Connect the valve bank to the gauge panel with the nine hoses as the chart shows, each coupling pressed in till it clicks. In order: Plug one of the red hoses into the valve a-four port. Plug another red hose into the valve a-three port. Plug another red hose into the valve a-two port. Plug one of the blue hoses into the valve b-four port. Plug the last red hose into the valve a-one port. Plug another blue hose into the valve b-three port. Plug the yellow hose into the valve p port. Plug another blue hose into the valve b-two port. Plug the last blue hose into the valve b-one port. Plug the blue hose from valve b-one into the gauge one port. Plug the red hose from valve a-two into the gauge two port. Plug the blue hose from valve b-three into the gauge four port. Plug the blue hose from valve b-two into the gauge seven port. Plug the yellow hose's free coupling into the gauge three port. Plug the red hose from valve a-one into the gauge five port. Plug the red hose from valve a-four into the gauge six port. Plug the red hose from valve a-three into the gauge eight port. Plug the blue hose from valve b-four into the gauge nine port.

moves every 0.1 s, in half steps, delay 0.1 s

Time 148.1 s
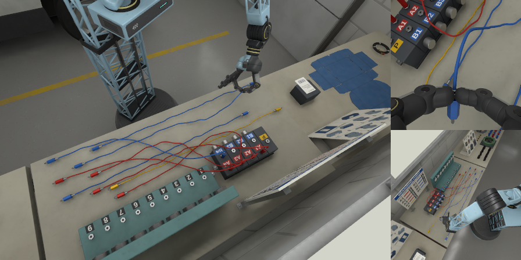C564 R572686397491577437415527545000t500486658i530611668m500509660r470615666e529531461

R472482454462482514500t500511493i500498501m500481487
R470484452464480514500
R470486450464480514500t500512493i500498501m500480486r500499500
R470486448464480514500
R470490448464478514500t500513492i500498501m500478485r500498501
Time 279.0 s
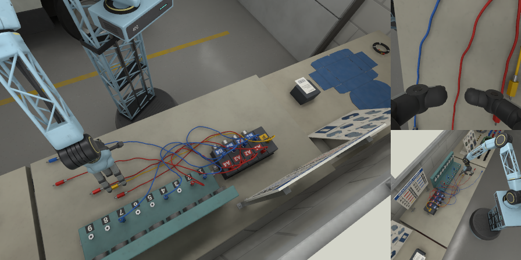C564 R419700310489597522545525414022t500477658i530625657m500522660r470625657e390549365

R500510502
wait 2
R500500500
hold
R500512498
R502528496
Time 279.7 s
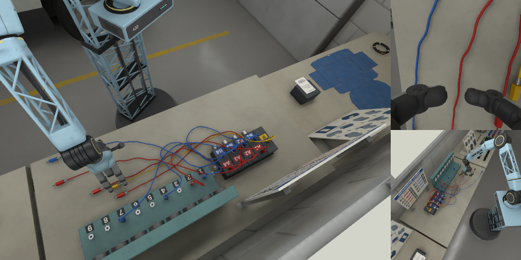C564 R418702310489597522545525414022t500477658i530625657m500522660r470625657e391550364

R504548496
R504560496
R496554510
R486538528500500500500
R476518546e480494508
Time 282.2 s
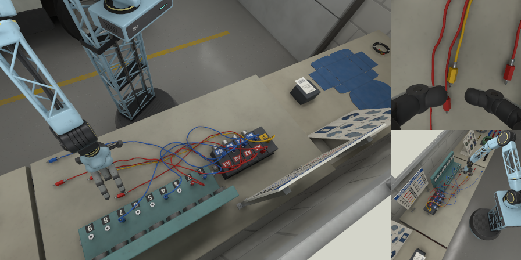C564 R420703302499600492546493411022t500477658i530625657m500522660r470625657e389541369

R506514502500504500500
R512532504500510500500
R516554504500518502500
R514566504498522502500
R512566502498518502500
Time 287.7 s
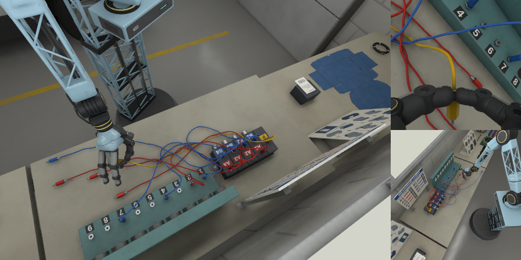C564 R444690305529582450460463416000t500485658i530597675m500508660r470596675e408525376

R544484504486524472500t500515490i500503499m500476482r500504498e514506492
R546486504486524472500i500501500r500501500
R546486504486524470500t500516490m500475481
R548484502486524470500i500498501r500498501
R550488504486522470500t500514491i500496501m500478484r500496502
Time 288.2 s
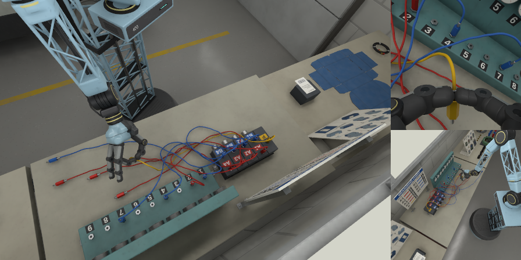C564 R455685305535567435435467431000t500485658i530598675m500508660r470598675e410528373

R552490502486522470500t500516490m500475481
R552490502484520470500t500517488i500498501m500473478
R554490500484520468500m500472478
R556490498482518468500t500518488i500502500m500471477r500501499
R556492494480516468500i500502499r500502499
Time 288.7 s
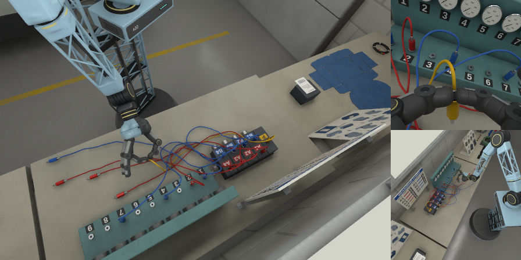C564 R469682305537549421417479448000t500486658i530596676m500508660r470595676e410538366

R556494492478514470500t500519487i500502499m500470476r500503499
R556496488476512470500m500470475r500502499
R554500484474510470500
R552502478474510470500t500520486m500469474
R550504474472508470500
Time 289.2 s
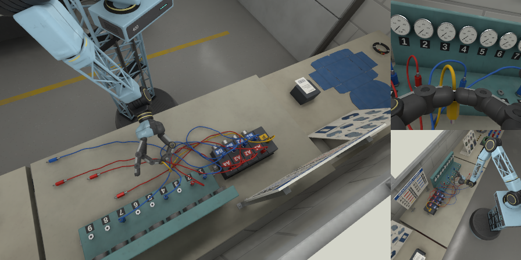C564 R482681301537523410409492460000t500486658i530597675m500508660r470598675e412558356

R548508466470506472500t500520485i500499500m500468472r500499501
R546516448474502478500
R547520432480500486500t500523484i500498501m500466472r500498501
R545524426
R537530432
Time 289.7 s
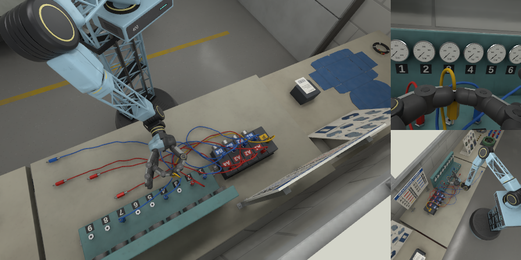C564 R493684287537500407407500463000t500486658i530596676m500508661r470596676e417580349

R526530448
R514530470i500499500m500465470r500499500
R508524486
R502518496t500522484i500499501m500466472r500498501
R500510498t500519487i500498501m500470477r500497501
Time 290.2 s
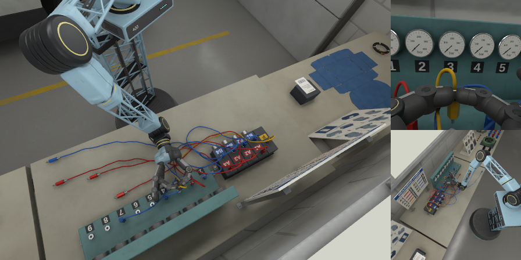C564 R497690279537500407407500463000t500486658i530595676m500509661r470595676e421586347

R500504500t500520486i500499501m500468475r500498501
Rt500522484m500466472
Rt500523483m500465470r500501500
hold
R500504500i500500499m500464470
R500510500
R500514500502500498500
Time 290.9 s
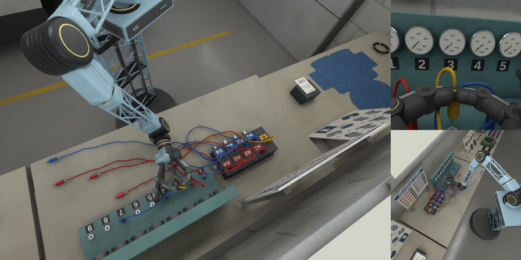C564 R497691279537500407407499463000t500486659i530593677m500508661r470594677e421587347

R502516500
R502516500
R500518500
R500516500
R500516500
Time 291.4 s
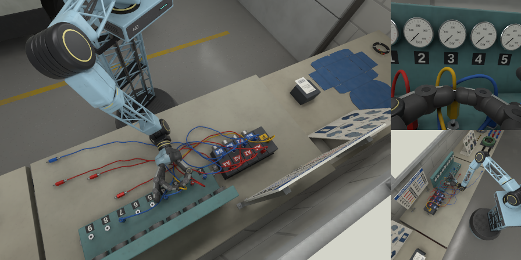C564 R497696279537501407407500463000t500486659i530594676m500508662r470595676e421591347

R502512500
hold
hold
hold
R500512502
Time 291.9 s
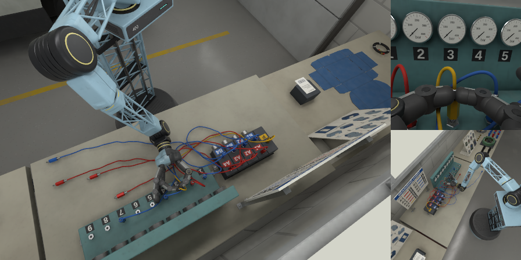C564 R497697279537501407407500463000t500486659i530594676m500508662r470595676e422592347

R500520502
R500524502
R500524502
R502524502
hold
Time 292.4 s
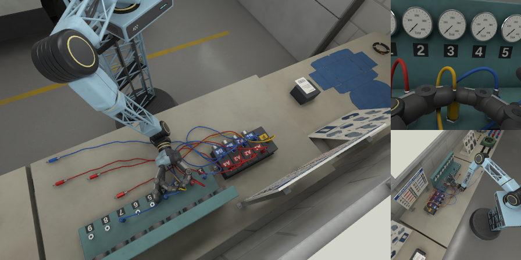C564 R497699279537500407407501463000t500486659i530594676m500508662r470595676e422595346

hold
R500508500
R500502500
R500498500
hold
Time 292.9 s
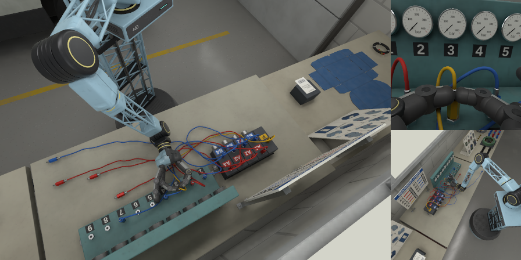C564 R497699279537501407407500463000t500486659i530594676m500508662r470596676e422594347

R502496500
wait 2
Rt500521485i500504499m500468473r500502499
R500496502t500509492i500515493m500484486r500513493
Rt500495498i500524487m500505496r500520488
Rt500490500m500513498r500521487
Rt500488501i500514489m500515499r500519486
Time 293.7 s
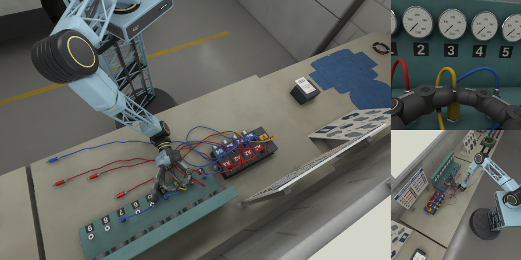C564 R497698279537501407407500463005t500484657i530616665m500512658r470614666e422594347

Rt500489501i500509492m500512502
Rt500492500i500509492m500504501
hold
R496500510i500505496
R490500526i500503497
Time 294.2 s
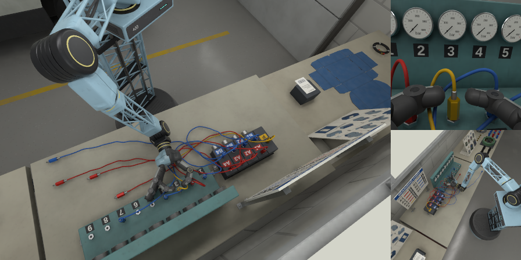C564 R497698280537501407407501463026t500473657i530623658m500522660r470623659e421593347

R480498550t500499501i500501499
R471496574t500503500
R465492586504498502500t500504500
R465488584508494508500
R469482572512490516500
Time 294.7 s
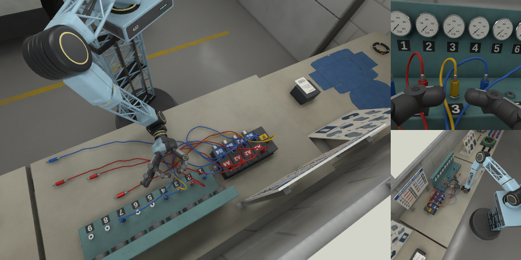C564 R490697297538505408408500462023t500475658i530625657m500522660r470623659e417589347

R475482558514486524500
R476482544514484530500
R474482534514484532500
R466484526512484534500
R460486520510484536500
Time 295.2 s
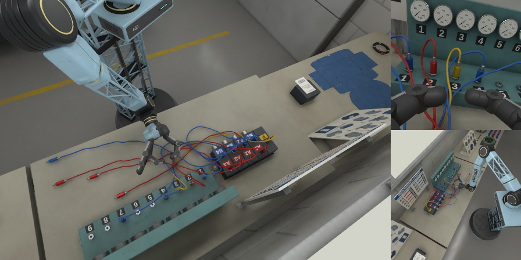C564 R483693309546525415415483450023t500476657i530625657m500522660r470623659e417567352

R454488512510484538500
R450490506508484538500
R448490500508484536500
R448494496508484536500
R450494494508484536500
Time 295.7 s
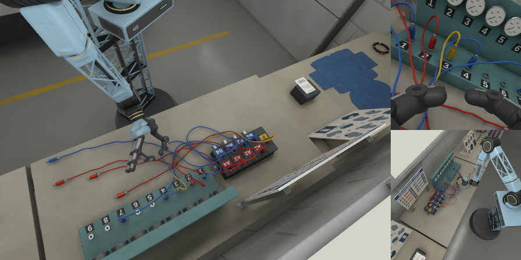C564 R471692310546545423432462437022t500476657i530625657m500522660r470623659e420547360

R450496494506484536500
R448496494506484536500
R446498492508482536500
R448496490508482536500
R448498490508482536500
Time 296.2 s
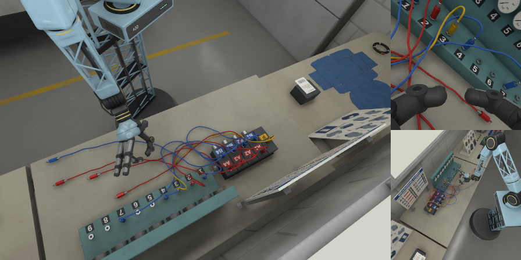C564 R458692309541562433456449426022t500476657i530625657m500522660r470623659e423534367

R450498490508482534500
R448498490510480534500
R446498488510480534500
R446498488512480532500
R446502490512480532500
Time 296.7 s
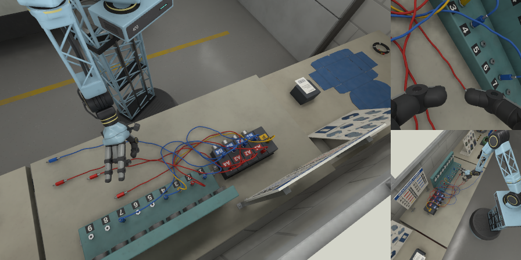C564 R445692307532577445485446417022t500476657i530625657m500522660r470623659e425526373

R446500488512478532500
R446502488514478530500
R446502488516478530500
R452502488514480524500
R466500492512486518500
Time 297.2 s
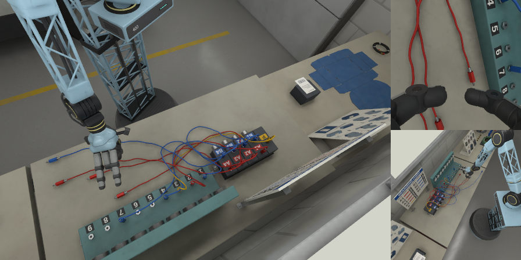C564 R431693304520589459514456411022t500476657i530625657m500522660r470623659e417524376

R476500496508490512500e444504504
R482504498506492510500e440508503
R484508498508492508500
R480504496508492508500e392524509
R474498492506492510500e388530513
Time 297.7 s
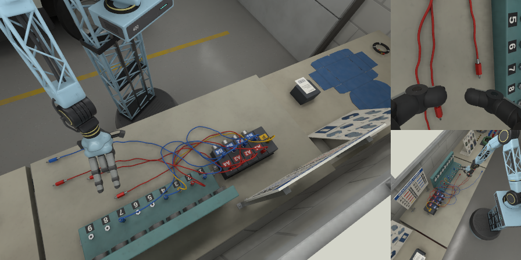C564 R425694303514593467525464410022t500476657i530625657m500522660r470623659e397527377

R474498492508490510500e384538515
R472500490510488512500e400542511
R468504492512486510500
R464506490514484514500
R452510490518480518500
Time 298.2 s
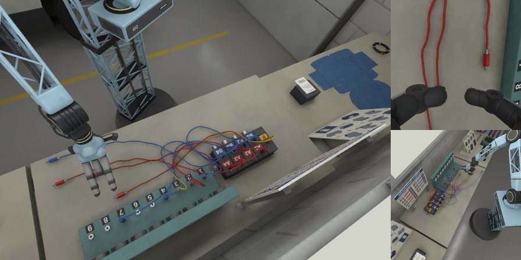C564 R418694301507597476538475411022t500476657i530625657m500522660r470623659e375536379

R442514487522480518500
R434522485522484514500
R442530489516492510500
R458536492
R478534496e488530490
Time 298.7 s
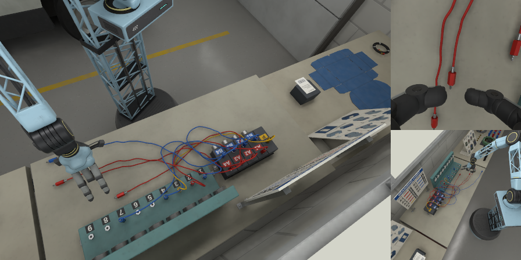C564 R403700299499600491550493414022t500476657i530625657m500522660r470623659e367548376

R490526498e492522492
R498514500e498512494
Re502502498
R502500500500500500500
hold
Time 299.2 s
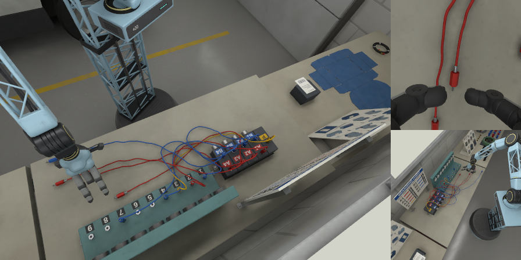C564 R402704298499600491550493413022t500476657i530625657m500522660r470623659e366551375

hold
R504514500500502500500
R506532498500506500500
R508554498500510500500
R508564498500510500500
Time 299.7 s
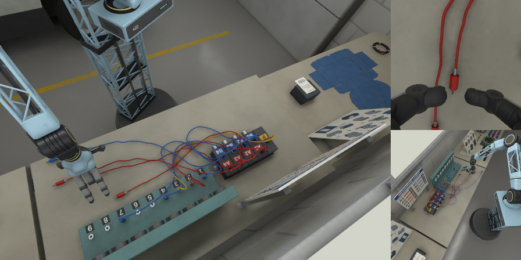C564 R403709298499600492546493412022t500476657i530625657m500522660r470623659e368555372

R506562500500508500500
R504552500
R500538500
R502526500e504518490
R500512500498500502500e502508496
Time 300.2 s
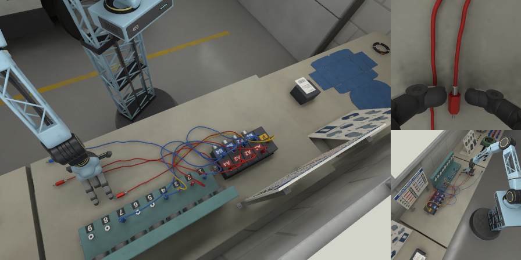C564 R404721298499600492543493410022t500476657i530625657m500522660r470623659e371562367

Re502502498
hold
R500500500
hold
Rt500502500m500497500r500502498
Rt500503500m500495500
Rt500504500
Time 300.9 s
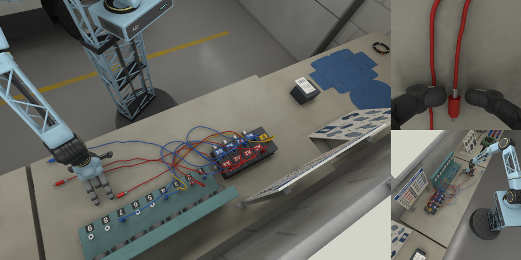C564 R404722298498600491543493410021t500477658i530625657m500521660r470623659e371562367

Rt500504500m500495500
Rt500504500m500495500
Rm500495500
Rt500504500m500495500
Rt500504500m500495500
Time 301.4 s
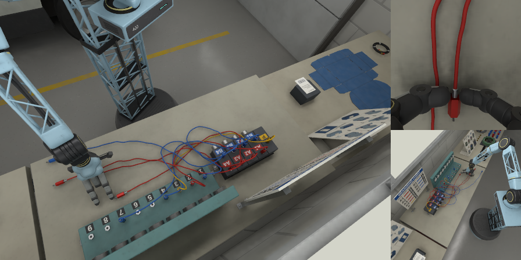C564 R404722298498600491543493410009t500481658i530625657m500513660r470622660e371562367

Rt500504500m500495500
Rt500503498i500499501m500494497r500502498
Rt500513492i500496504m500481487r500499500
Rt500521486i500493506m500470477r500496503
R500490500t500523484i500491507m500469475r500493505
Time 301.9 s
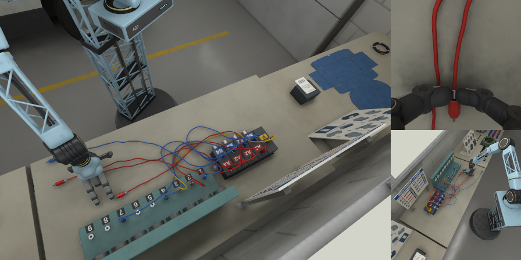C564 R404722298498600491543493410000t500485657i530623659m500508659r470619662e371563367

R502472500t500521486i500491507m500468475r500494504
R504452500496502498500t500518488i500493505m500471478r500495503
R510438500492508494500t500515490i500493504m500475482r500496503
R512436502488514488500t500513492i500495503m500479486r500497502e486444534
R512444502484522482500t500510494i500499501m500483489r500501499e480450538
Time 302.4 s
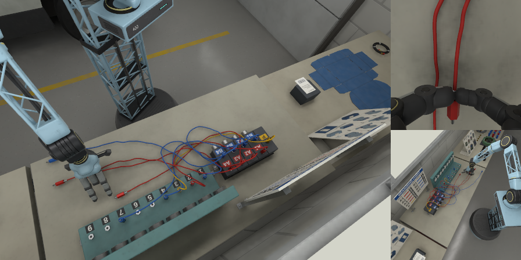C564 R405712297500599488540489409000t500486657i530604673m500508660r470604673e370552372

R510454502484526478500t500511493i500504497m500481488r500503498
R512460502484528476500t500514492i500506496m500478485
R516460502484528476500t500511494m500482489
R518462502484528476500t500513493m500479487
R522464500484528476500
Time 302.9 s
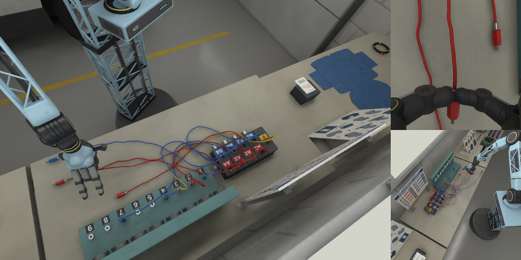C564 R409701297513595472515470406000t500486658i530601674m500508660r470603673e370541379

R522468500486528474500t500513492m500479486
R526468500486528474500t500512492m500481487
R526468500486526472500
R530470500486526472500i500506496r500504498e556466498
R530474500488526472500t500514491m500478484e546476496
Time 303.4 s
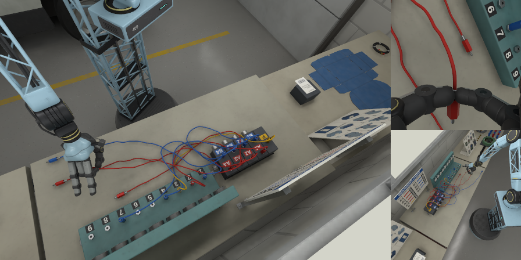C564 R415692297525586456484459410000t500486658i530601674m500508661r470604673e381531380

R536476498488526472500t500516489m500475481e536484494
R536480498488524472500t500518487i500506496m500472478r500501499
R536480498488524472500t500520486m500469475r500499501
R538482498488524470500r500497502
R542482498488524470500
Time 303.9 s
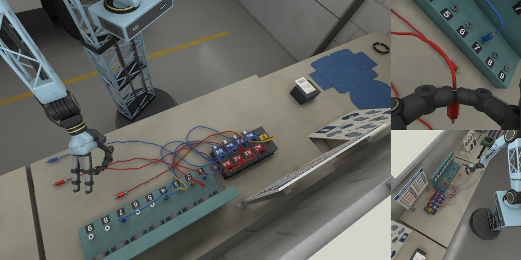C564 R424686296533574441455458421000t500486658i530602674m500508661r470607671e386529379

R542486498488524468500t500518488m500472478r500500499
R542488496488522468500t500520486m500469475r500501499
R544490494488522468500t500522484m500466471r500500499
R548490492488520468500r500495502
R550492494488520468500r500495503
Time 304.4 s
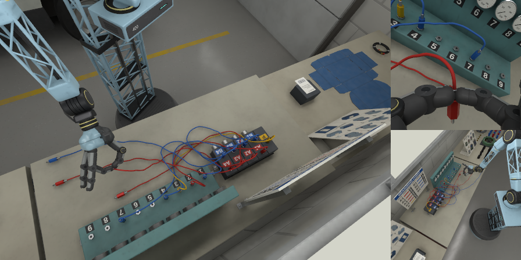C564 R435682294538558428430466437000t500486658i530602674m500509661r470604672e384535376

R550494492486518466500r500493503
R550494490484518466500
R550496486482518466500
R550498484482516466500r500497501
R550500480480514468500
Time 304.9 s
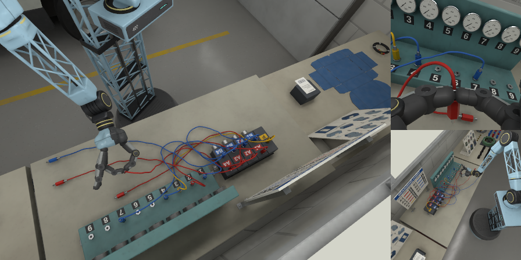C564 R447681291539538416414482453000t500486658i530602674m500509661r470596675e380550368

R548502474478512468500
R546504470476510468500
R544508466474508468500
R544512454474506474500
R547518438478502482500
